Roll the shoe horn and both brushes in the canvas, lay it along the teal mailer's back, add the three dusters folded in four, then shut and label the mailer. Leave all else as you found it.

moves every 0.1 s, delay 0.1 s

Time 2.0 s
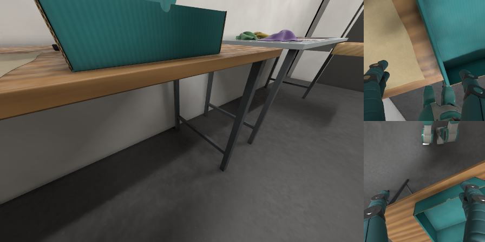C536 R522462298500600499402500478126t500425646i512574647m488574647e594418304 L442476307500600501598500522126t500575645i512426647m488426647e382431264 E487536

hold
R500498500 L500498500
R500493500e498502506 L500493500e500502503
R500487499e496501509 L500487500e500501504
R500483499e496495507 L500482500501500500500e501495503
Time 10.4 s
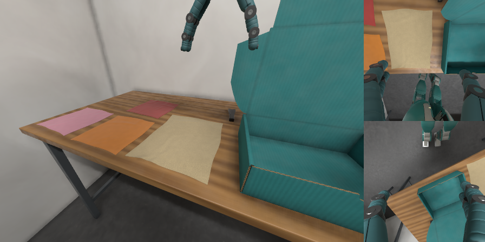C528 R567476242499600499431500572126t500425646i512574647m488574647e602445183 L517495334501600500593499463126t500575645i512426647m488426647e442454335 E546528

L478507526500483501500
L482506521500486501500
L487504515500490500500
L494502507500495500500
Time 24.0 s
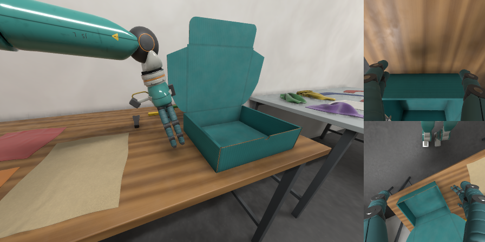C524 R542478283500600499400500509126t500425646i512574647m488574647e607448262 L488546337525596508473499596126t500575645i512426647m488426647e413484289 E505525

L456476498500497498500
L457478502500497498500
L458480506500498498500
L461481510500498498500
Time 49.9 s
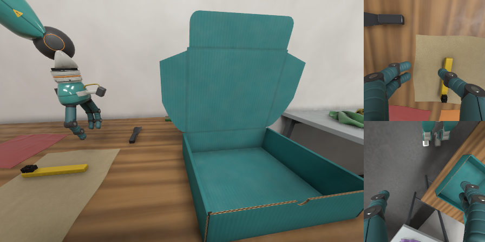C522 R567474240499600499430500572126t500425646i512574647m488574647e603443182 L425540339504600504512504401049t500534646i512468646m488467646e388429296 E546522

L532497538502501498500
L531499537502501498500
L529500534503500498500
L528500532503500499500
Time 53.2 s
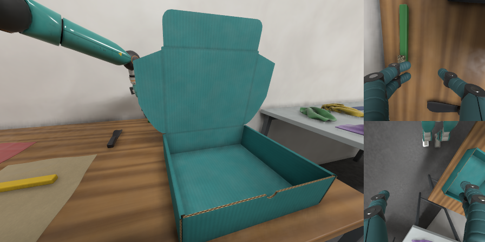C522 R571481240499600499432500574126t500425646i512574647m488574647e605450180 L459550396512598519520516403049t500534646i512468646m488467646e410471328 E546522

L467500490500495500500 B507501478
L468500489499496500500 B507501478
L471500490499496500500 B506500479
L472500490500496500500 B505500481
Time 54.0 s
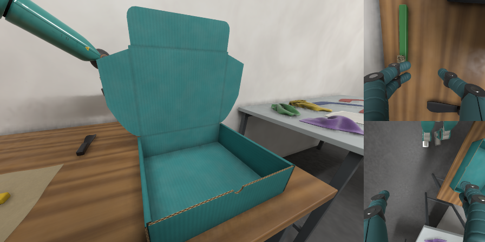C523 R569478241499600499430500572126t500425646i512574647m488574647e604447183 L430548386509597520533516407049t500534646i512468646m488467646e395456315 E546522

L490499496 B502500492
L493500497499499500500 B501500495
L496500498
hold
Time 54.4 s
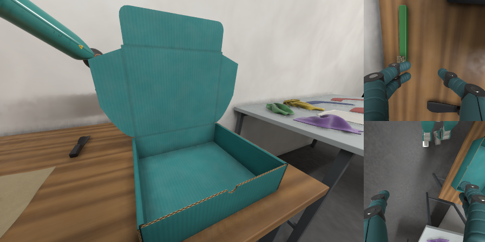C522 R566477242499600499431500572126t500425646i512574647m488574647e601446183 L424546387509598520534516407049t500534646i512468646m488467646e393452316 E546522

hold
hold
hold
L505500511
L509501523499500501500
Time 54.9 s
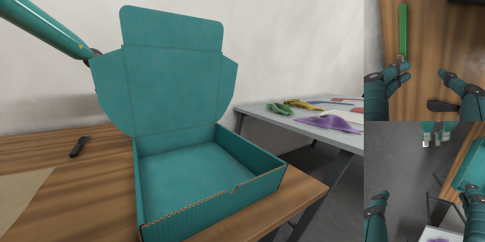C522 R566477242499600499431500572126t500425646i512574647m488574647e601446184 L425546387509598520534516407049t500534646i512468646m488467646e393454317 E546522

L513503533498500502500
L516506539498500502500
L515509537498499502500
L512512530498499502500
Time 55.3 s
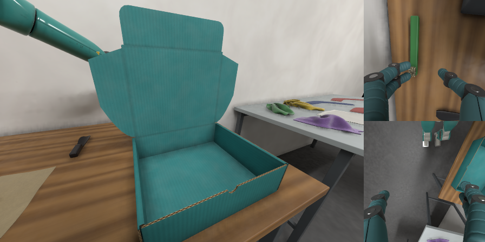C522 R566477242499600499431500572126t500425646i512574647m488574647e602446184 L431549402507598516534513407049t500534646i512468646m488467646e403470327 E546522

L509515521
L505517513
L501511506
hold
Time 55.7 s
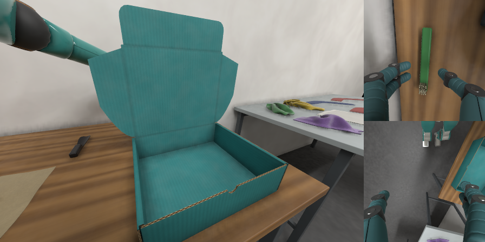C522 R566477242499600499431500572126t500425646i512574647m488574647e601446183 L434555410505599515535512407049t500534646i512468646m488467646e413479331 E546522

hold
hold
L500503500t500495500i500505500m500505500
L500507500
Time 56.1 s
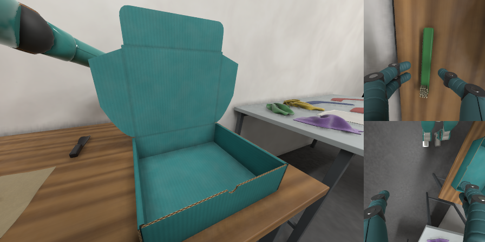C522 R566477242499600499431500572126t500425646i512574647m488574647e602446184 L434555410505599515535513407049t500534646i512468646m488467646e413479331 E546522

L501511500499500501500t500495500
L501512500t500497499i500501500m500502500
L501511500t500493498i500505499m500505499
L500509499500501501500t500497499i500502500m500502500
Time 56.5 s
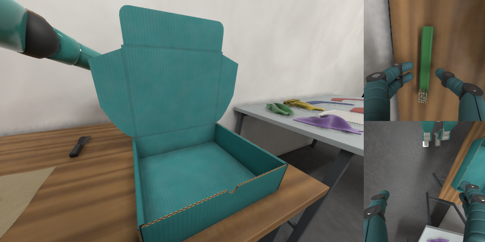C522 R566477242499600499431500572126t500425646i512574647m488574647e602446184 L434560410504599514535512407039t500528645i512472646m488472646e415482332 E546522

Lt500494499i500504499m500504499
L500501500500500500500t500503501i500499501m500499501
hold
L500500500
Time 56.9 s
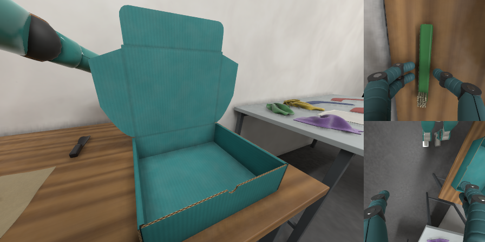C522 R566477242499600499431500572126t500425646i512574647m488574647e602446184 L434562410504599514534512407034t500525645i512474646m488474646e415483332 E546522

Li500499500m500499500
L500501501
L500502501
L500503500499499500500
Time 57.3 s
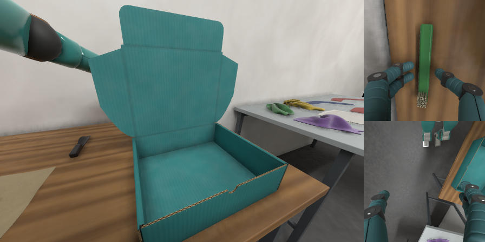C522 R566477242499600499431500572126t500425646i512574647m488574647e601446184 L434562410504599514534512407038t500528645i512473647m488473647e415483332 E546522

hold
L500502500500500500500
L500502500
L500503500
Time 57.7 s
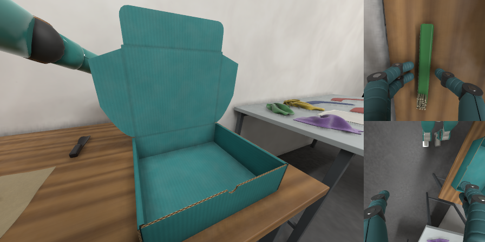C522 R566477242499600499431500572126t500425646i512574647m488574647e601446183 L434563410504599513535511407038t500528645i512473647m488473647e416484332 E546522

L500503500
L500502500
L500500500
hold
hold
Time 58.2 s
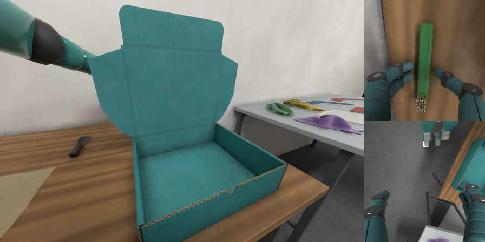C522 R566477242499600499431500572126t500425646i512574647m488574647e601446184 L434564410504599514534511407038t500528646i512473647m488473647e417485332 E546522

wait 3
Lt500501501
hold
hold
L500500500t500495500i500505500m500505500
Lt500494500
Li500505500m500505500
Lt500494500i500505500m500505500
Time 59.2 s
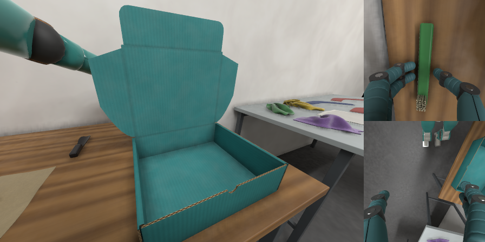C522 R566477242499600499431500572126t500425646i512574647m488574647e602446184 L434564410504599513534511407029t500523646i512477647m488477647e417485332 E546522

Lt500494500i500505500m500505500
Lt500494500i500505500m500505500
Lt500494500i500505500m500505500
Lt500499500i500501500m500502500
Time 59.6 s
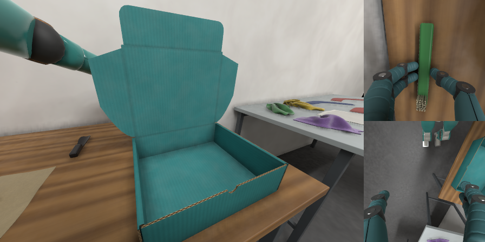C522 R566477242499600499431500572126t500425646i512574647m488574647e601446184 L434564410504599514534511407019t500518646i512481647m488482647e417485332 E546522

Lt500494498i500503499m500504499
Lt500490495i500507497m500507497
Lt500486494i500510496m500510496
hold
Lt500487495i500510497m500510497
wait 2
L500490499
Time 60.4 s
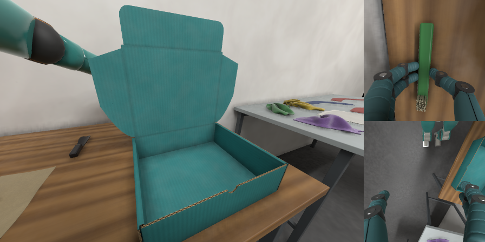C522 R566477242499600499431500572126t500425646i512574647m488574647e601446184 L434564410504599514535511407017t500516645i512482646m488482646e417485332 E546522

L500480498
L499473495
L498472492499500501500
L495474488498500501500
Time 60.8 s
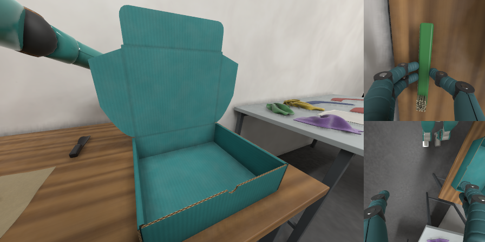C522 R566477242499600499431500572126t500425646i512574647m488574647e601446183 L434555408503599514534512407017t500516645i512482646m488482647e411477331 E546522

L492478484497500501500
L488481479497499501500
L486482474498499501500
L482484469498500501500
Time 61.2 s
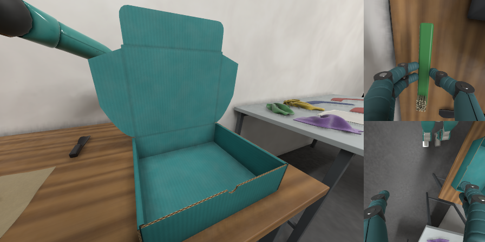C522 R566477242499600499431500572126t500425646i512574647m488574647e601446183 L430545400501599510535509407017t500516645i512482646m488482647e401466326 E546522

L479487465497500501500
L476490460497499501500
L474492459497499501500
L477495464497500501500
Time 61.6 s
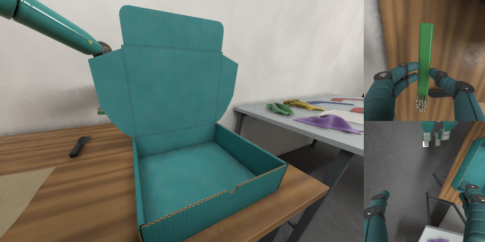C522 R566477242499600499431500572126t500425646i512574647m488574647e602446184 L421540386500600508535508407017t500516645i512482646m488482647e394454318 E546522

L483498472498500501500
L491500485
L498500496499500500500
hold
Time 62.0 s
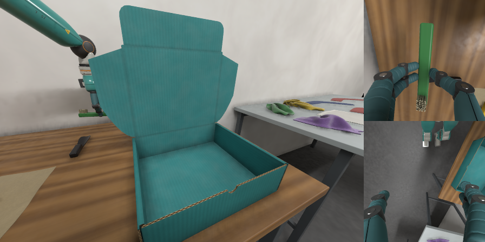C522 R566477242499600499431500572126t500425646i512574647m488574647e602446184 L414539374498600506535506407017t500516645i512482646m488482647e391443311 E546522

hold
L495501491
L489503479
L484505467
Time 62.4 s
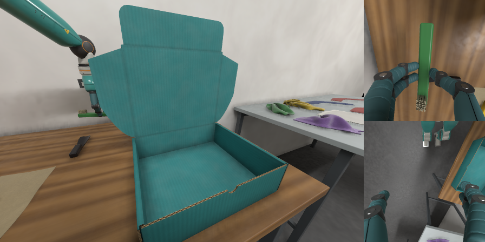C522 R566477242499600499431500572126t500425646i512574647m488574647e602446183 L412540371498600505535505407017t500516645i512482646m488482647e391440309 E546522

L480506459e497476479
L478507455500499500500e497476477
L478507455
L477507454
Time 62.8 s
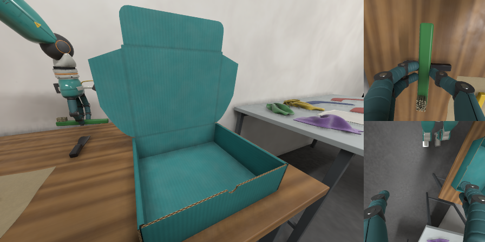C522 R566477242499600499431500572126t500425646i512574647m488574647e601446183 L403543353498600506536506407017t500516645i512482646m488482647e390429299 E546522

L478507454500499500500
L478507454
L478507455
L478507455
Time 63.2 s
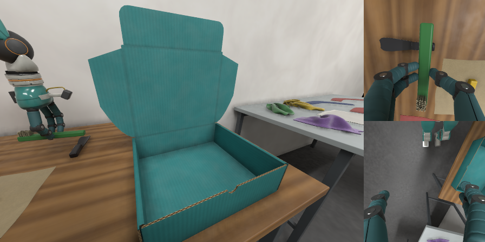C522 R566477242499600499431500572126t500425646i512574647m488574647e601446183 L393546333498600506537506407017t500516645i512482646m488482647e391423291 E546522

L479507457
L484505465500500500500
L488504475
L494502487
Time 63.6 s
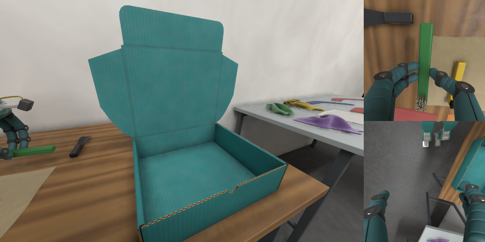C522 R566477242499600499431500572126t500425646i512574647m488574647e601446183 L385549316498600506537507407017t500516645i512482646m488482647e390420286 E546522

hold
L500500500500499501500
hold
hold
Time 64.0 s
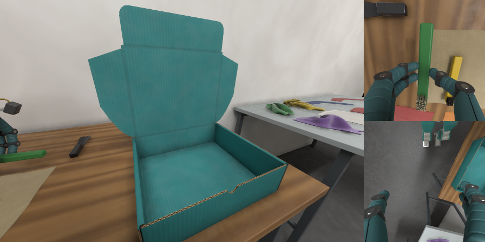C522 R566477242499600499431500572126t500425646i512574647m488574647e602446183 L384549314497600506537507407017t500516645i512482646m488482647e390420287 E546522

E498500
E482504
E454511
E420519
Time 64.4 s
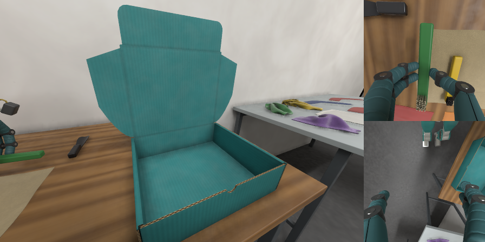C522 R566477243499600499430500572126t500425646i512574647m488574647e602446184 L383549313497600506538507408017t500516645i512482646m488482647e390420286 E544523

E393526
E378529
E379529
E398524
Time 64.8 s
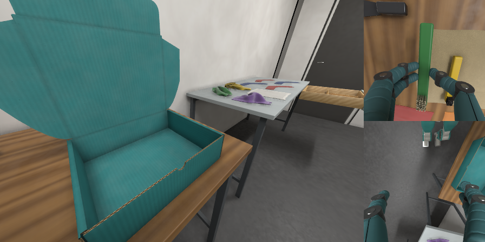C527 R558474266499600499410500543126t500425646i512574647m488574647e612444224 L363546269495600505568507427017t500516645i512482646m488482647e378417246 E518529

E431517
hold
hold
hold
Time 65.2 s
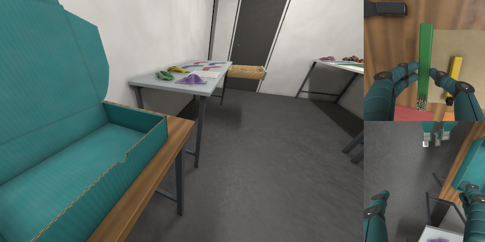C532 R536471287500600499400500504126t500425646i512574647m488574647e602441269 L355544213494600503591507459017t500516645i512482646m488482647e378415198 E501533

hold
hold
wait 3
L500500502500501500500m500511496 B499500502
L500500505 B499500503
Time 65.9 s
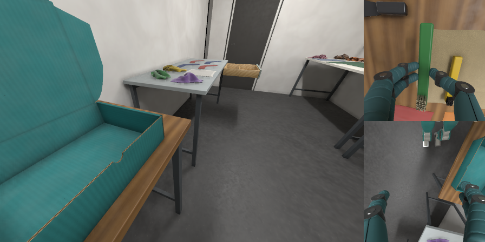C533 R534471288500600499400500501126t500425646i512574647m488574647e601441273 L356543209494600502592507461017t500516645i512482646m488482646e379414194 E500533

L500500506500501500500 B499501505
L501500508500501500500 B498501506
L501500511500502500500 B497501508
L502500513500502500500 B496501510
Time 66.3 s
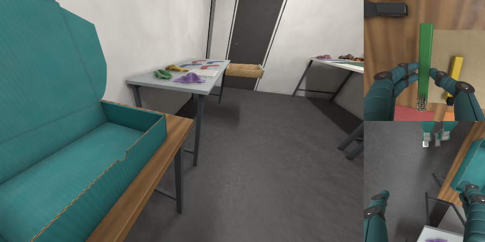C533 R534471288500600499400500501126t500425646i512574647m488574647e601441273 L356543212493600502591507460017t500517645i512482646m488483646e379414196 E500533

L503500514500502500500 B496501511
L503500516500502500500 B496501512
L503500518500503500500 B496502513
L503500520501503500500 B495502515
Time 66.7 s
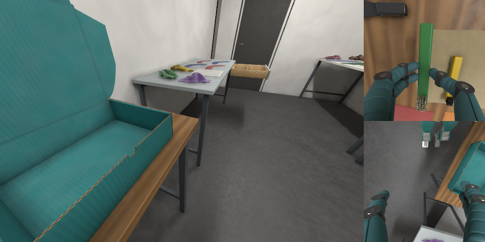C534 R534475290500600499400500498126t500425646i512574647m488574647e601444276 L359547216493600502591507459017t500517645i512482646m488483646e380418199 E500533

L503500521501503500500 B494502516
L504500522500503500500 B494502518
L505500523500504500500 B494502518
L506500525500504500500 B493502519
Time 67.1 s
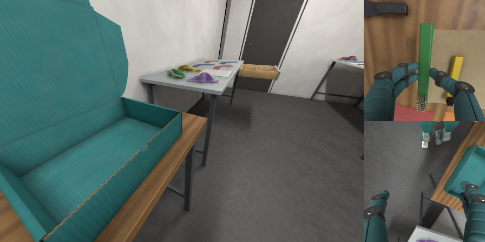C534 R534472285500600499400500499126t500425646i512574647m488574647e601442271 L360545223494600503588507454017t500517645i512482646m488483646e379416200 E500533

L507500526500504500500 B493502520
L507500527500504499500 B493502522
L508501528500504499500 B493502522
L509501528501505500500 B492502522
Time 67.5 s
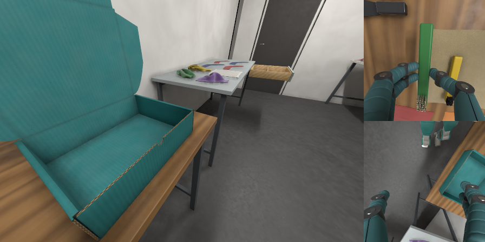C533 R534471287500600499400500500126t500425646i512574647m488574647e600441272 L363543238495600503585506447017t500517645i512482646m488483646e376417207 E500533

L509500528501505500500 B492503522
L510500529500505500500 B492503523
L510500530500505500500 B492503524
L511500530500504500500 B492502524
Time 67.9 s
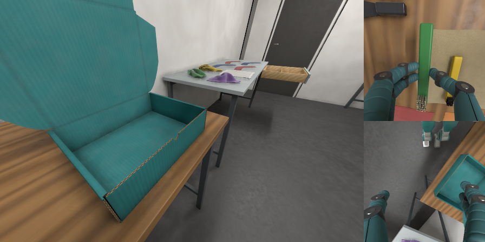C533 R530472286500600499400500499126t500425646i512574647m488574647e597441272 L364544248495600504581507442017t500517645i512482646m488483646e370422207 E500533

L512500530500504500500 B492502524
L513500529500505500500 B492503524
L513500529501505500500 B492503524
L513501529501505500500 B491503524
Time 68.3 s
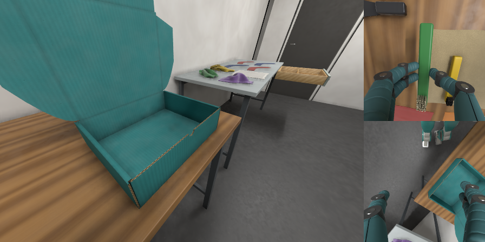C534 R534472288500600499400500498126t500425646i512574647m488574647e601442274 L373545262495600504577507437017t500517645i512482646m488483646e368432209 E500533

L513500528500505500500 B491502524
L514499527500505500500 B492502523
L514500527500504500500 B493502523
L514501526500504500500 B493503522
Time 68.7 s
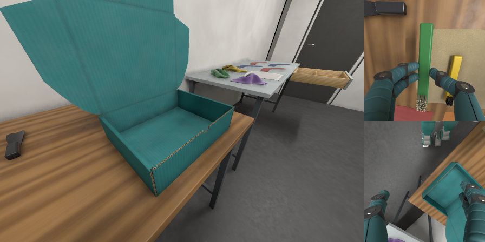C533 R534472287500600499400500498126t500425646i512574647m488574647e601442274 L379545273495600505573507432017t500517645i512482646m488483646e362449209 E500533

L514501524500504500500 B493503521
L514500523501504500500 B493502520
L514499522501504500500 B493502520
L514499521500504501500 B493502519
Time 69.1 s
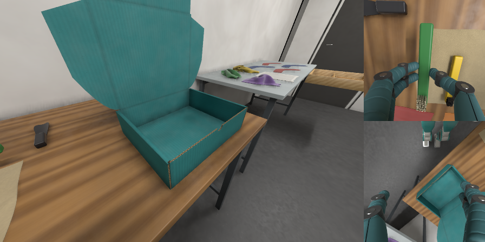C534 R536474285500600499400500499126t500425646i512574647m488574647e604443270 L386546282496600505568507427017t500517645i512482646m488483646e361463214 E500533

L513501519500504501500 B494502517
L512501518500503500500 B495502516
L512500517500503500500 B495502515
L511500515500503500500 B495501514
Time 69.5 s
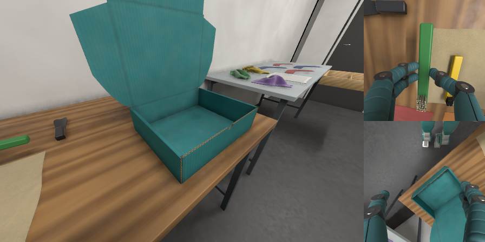C534 R539471285500600499400500500126t500425646i512574647m488574647e605440271 L395543293496600505563507423017t500517645i512482646m488483646e364474224 E500533

L510500513500503500500 B495501513
L509500512500502500500 B496501512
L507500510500502500500 B497501510
L506500509 B497501508
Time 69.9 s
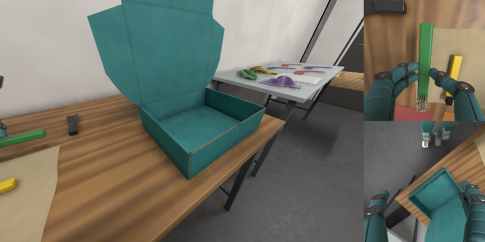C534 R536473286500600499400500499126t500425646i512574647m488574647e603442272 L396545299496600505561507421017t500517645i512482646m488483646e364480229 E500533

L505500507500501500500 B498501506
L505500505 B499501505
L503500503500501500500 B499501504
L502500502
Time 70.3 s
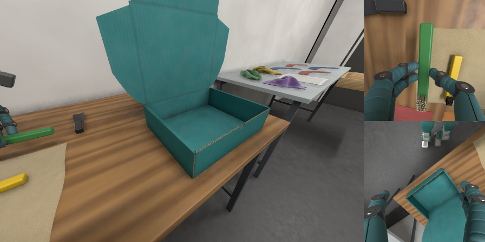C533 R536472285500600499400500500126t500425646i512574647m488574647e603442270 L398545301496600505559507420017t500517645i512482646m488483646e365481232 E500533

L503500503500501500500
L504500505 B500500501
L504500505500501500500 B499501503
L505500504 B499502504
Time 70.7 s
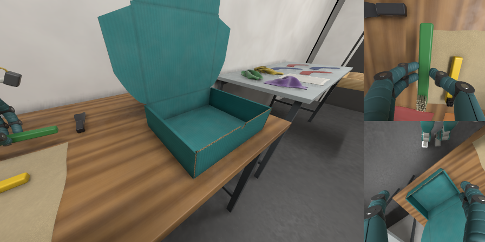C533 R536472285500600499400500500126t500425646i512574647m488574647e603442270 L399545303496600505558507419017t500517645i512482646m488483646e366482234 E500533

L506500504500501500500 B500502505
L508500506500502500500 B500503507
L510500507500502500500 B500503509
L512500507500502500500 B499504510
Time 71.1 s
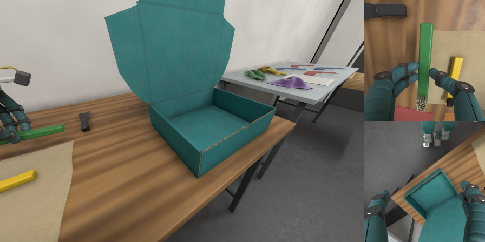C533 R535472285500600499400500500126t500425646i512574647m488574647e602442271 L402545305496600505556507418017t500517645i512482646m488483646e367485237 E500533

L513500508500502500500 B499505511
L514500509500503500500 B499505512
L516500510500503500500 B499505514
L519500511500503500500 B499506515
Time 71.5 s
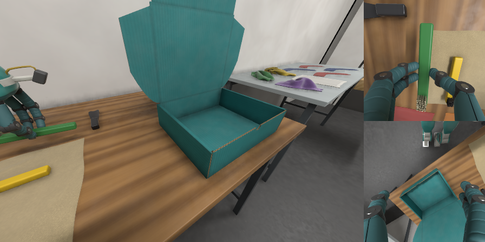C533 R535472287500600499400500499126t500425646i512574647m488574647e602441272 L408544310496600505553506416017t500517645i512482646m488483646e371487244 E500533

L520499511501503500500 B499507516
L521499512501504500500 B499507517
L522500512500504500500 B499508518
L525500512500504500500 B499508519
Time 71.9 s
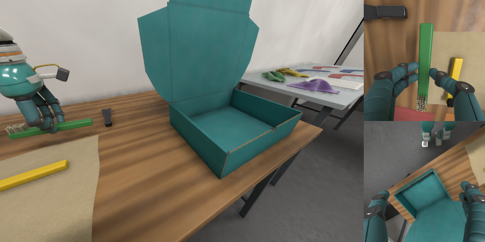C533 R530468284500600499400500502126t500425646i512574647m488574647e598437267 L412540314497600506547507412017t500517645i512482646m488483646e370485251 E500533

L525500512500504500500 B499508520
L526500512500504500500 B499509521
L528500513500504500500 B498509522
L529500513500505500500 B498509523
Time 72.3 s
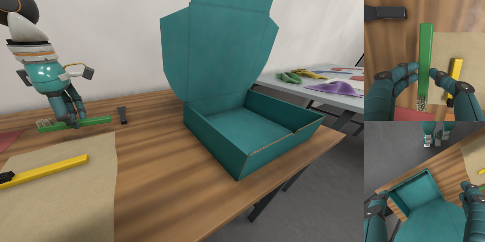C533 R533471286500600499400500499126t500425646i512574647m488574647e600441272 L427544319497600506544507410017t500517645i512482646m488483646e382492258 E500533

L529500512500505500500 B498509523
L530500511500505500500e523506517 B499510523
L531500511501505500500e524506517 B499510523
L531500511501505499500 B498510524
